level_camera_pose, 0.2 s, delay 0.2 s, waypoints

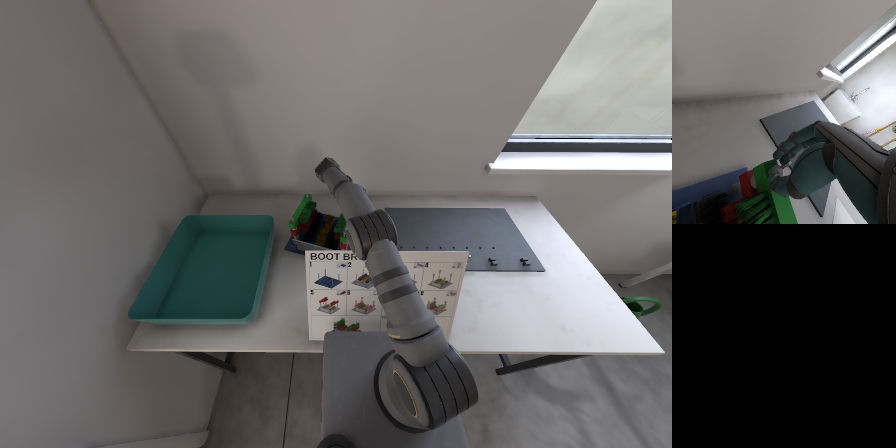R 74 607 612, 0 100 2, 96 -1 28, 19, tips 7 23 104, 20 54 106, 7 56 106. Base. Head 0 50. Camera 749, 0 77 64, 100 0 0
R518652403500600502596499528019t500500500i500500500m500500500 B500500500 E500500

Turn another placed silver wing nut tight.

R518647402501600500585499553027t507496500i500505499m498503500 E498499
